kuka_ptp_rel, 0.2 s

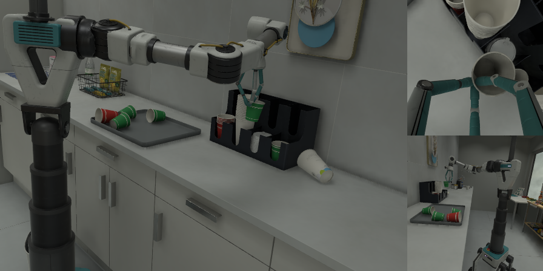R joints 104 113 -87 88 -93 99 -94, 259 -700 1139, 13 0 -99, -38 -92 -5, 1, tips 0 -7 199, 6 3 199, -5 2 198. Torso joints 474. Base. Camera -1255 -539 1486, 95 0 -31, 3 -100 8

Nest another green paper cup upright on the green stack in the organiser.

PTP_REL {A1 0.73, A2 0.65, A3 -1.73, A4 -5.61, A5 -2.83, A6 -3.85, A7 -9.76}
GRIP(0.0)
